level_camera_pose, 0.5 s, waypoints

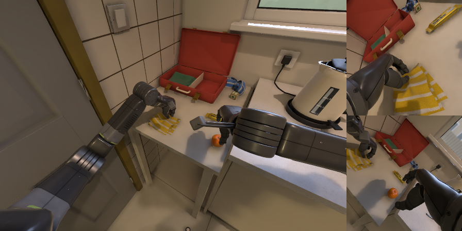R 152 354 309, 4 97 23, 17 -24 96, 70, tips 15 5 125, 23 89 126, 6 89 125, -10 40 66, -21 39 60. L -30 480 517, 3 100 4, -56 5 -83, 7, tips 15 -38 123, 23 -59 126, 6 -59 125, -10 -41 63, -21 -39 58. Base. Head 13 38. Camera 1337, -1 68 73, 100 2 0
R538589327504597523517476596070t500500500i500500500m500500500r500500500l500500500 L493620379503600504444505417007t500500500i500500500m500500500r500500500l500500500 B500500500 E500500

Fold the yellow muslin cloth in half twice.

Rr499500500 L493620381502600504444505417030t500517501i500493500m500494501r500500503l500500502 E500501
